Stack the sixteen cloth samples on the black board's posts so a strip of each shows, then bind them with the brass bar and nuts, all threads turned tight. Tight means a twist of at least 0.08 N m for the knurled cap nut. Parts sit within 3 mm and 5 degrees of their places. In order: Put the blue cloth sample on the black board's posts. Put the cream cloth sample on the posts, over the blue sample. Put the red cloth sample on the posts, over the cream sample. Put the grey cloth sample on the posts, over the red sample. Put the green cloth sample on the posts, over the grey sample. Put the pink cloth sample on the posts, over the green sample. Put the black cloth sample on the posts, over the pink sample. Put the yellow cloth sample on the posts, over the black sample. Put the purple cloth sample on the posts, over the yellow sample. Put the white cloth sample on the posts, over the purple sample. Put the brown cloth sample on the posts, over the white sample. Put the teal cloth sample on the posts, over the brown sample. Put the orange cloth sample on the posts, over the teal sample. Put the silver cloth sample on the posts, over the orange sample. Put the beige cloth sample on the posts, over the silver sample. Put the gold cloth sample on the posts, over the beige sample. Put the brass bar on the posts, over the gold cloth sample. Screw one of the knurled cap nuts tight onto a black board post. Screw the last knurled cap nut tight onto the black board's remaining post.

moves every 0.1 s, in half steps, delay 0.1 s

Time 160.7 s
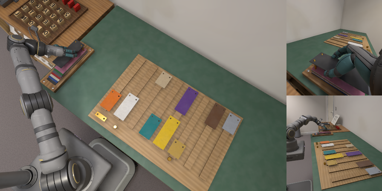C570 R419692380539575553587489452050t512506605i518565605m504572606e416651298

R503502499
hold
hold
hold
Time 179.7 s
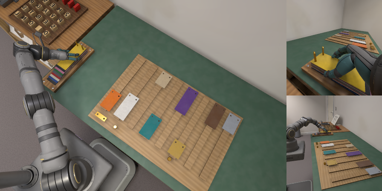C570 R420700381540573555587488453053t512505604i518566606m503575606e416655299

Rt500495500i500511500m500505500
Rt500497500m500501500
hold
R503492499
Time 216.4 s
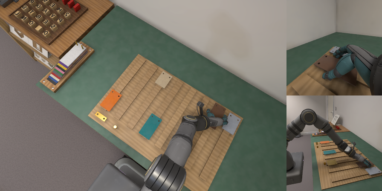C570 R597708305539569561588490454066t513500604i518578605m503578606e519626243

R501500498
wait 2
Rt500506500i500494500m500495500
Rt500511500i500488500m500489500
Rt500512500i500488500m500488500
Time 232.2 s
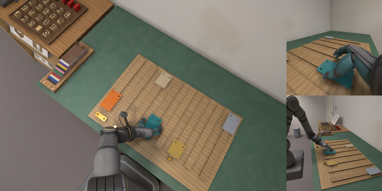C570 R518702293540569561588489455066t513500604i518578605m503579606e486608234

R504510498
R504522498502502501500
R503528499
R503526499
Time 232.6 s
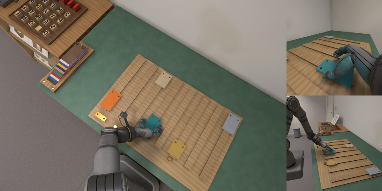C570 R518703292540569561588489454066t513500604i518578605m503579606e486609235

R503520499
R503516499
hold
hold
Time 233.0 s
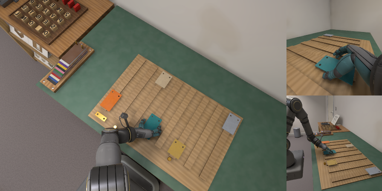C570 R518707292540569561588490454066t513500604i518578605m503579606e486611239

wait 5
R501500498
hold
hold
R503498499
hold
Rt500507500i500494500m500495499
Rt500512500i500489500m500489499
Rt500513500i500488500m500488500
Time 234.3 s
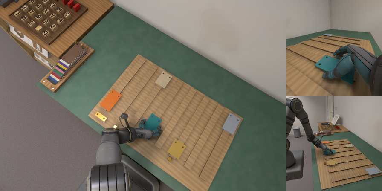C570 R518707292540569561588490454060t513503604i518575605m503576605e486611239

Rt500506500i500489500
Rt500503500i500501500m500499500
Rt500507500i500502500m500498499
R502490501
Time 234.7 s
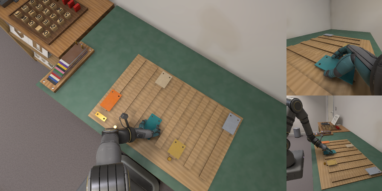C570 R518707292540569561588490454050t513506604i518565605m503573606e486611239

R503468499t500509500i500498500m500494499
R501436498
R501406498497500501500t499507500
R498384503
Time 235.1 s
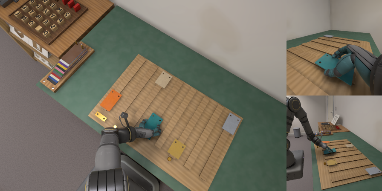C570 R518703292540569561588490454049t513509605i518566605m503574605e486608235

R496372510496502502500
R485374524496502502500
R470386545
R453408568497500501500
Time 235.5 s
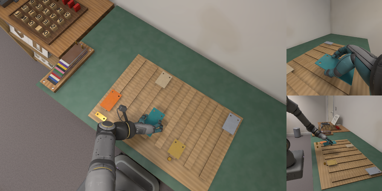C570 R517679294539571559588490453049t513509605i518565605m503574605e484602216

R439432587497500501500
R432454599496502502500
R426470604
R425480606497502501500
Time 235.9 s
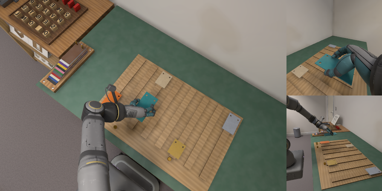C570 R506667310539572557588490453049t513509605i518565605m503574605e483605228

R425484606497500501500
R425494606
R427510606499500502500
R436540592499500502500
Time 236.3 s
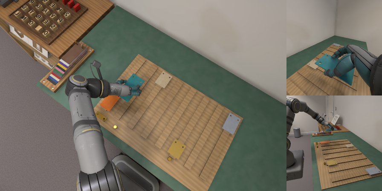C570 R494665326539574555587489452049t513509605i518565605m503574605e481612242

R451576571499500502500
R470596545499500502500
R485600524
R496578510
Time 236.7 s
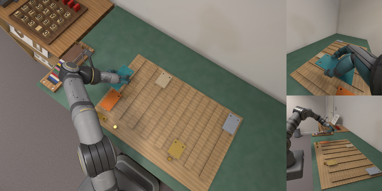C570 R484678340539575553587489451049t513509605i518565605m503574605e475629258

R500544500
hold
Rt498507499m501493499
hold
